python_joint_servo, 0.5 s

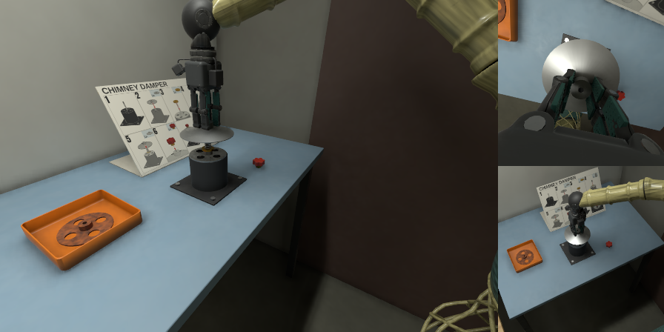R joints 140 32 28 93 134 65 49, 791 -295 202, 0 0 -100, -36 -93 0, 32. Torso joints 559. Camera 570 289 375, 15 -88 -45, -98 -18 3
arm.servo_j([2.445, 0.555, 0.485, 1.631, 2.331, 1.140, 0.855])
arm.gripper.move(0.032)
torso.move(0.559)

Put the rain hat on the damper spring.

arm.servo_j([2.419, 0.555, 0.478, 1.644, 2.314, 1.105, 0.865])
arm.gripper.move(0.019)
